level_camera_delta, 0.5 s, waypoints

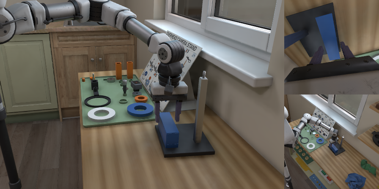R 89 414 784, 0 100 0, -99 0 -12, 56. Base. Camera 492, 0 39 92, 100 -1 0

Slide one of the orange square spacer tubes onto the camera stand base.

R479453582501474489486 B500500500
